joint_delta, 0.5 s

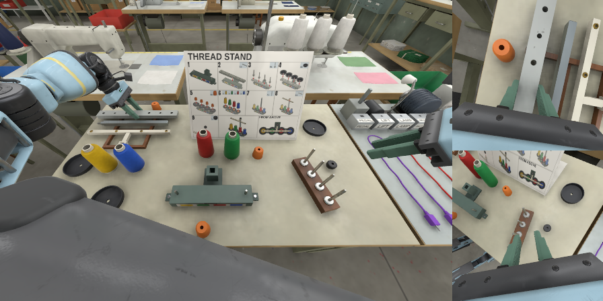R joints 135 67 -92 115 -74 67 -15, 506 -244 953, 23 45 -87, 89 -46 -1, 28. L joints 115 51 -95 31 -63 82 -95, 606 551 788, 10 -33 -94, -96 -30 1, 36. Torso joints 329. Base. Head 17 53. Camera 210 22 1221, 57 17 -80, 29 -96 0

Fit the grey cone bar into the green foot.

R482443472555371443718500 L623564451641489543598484
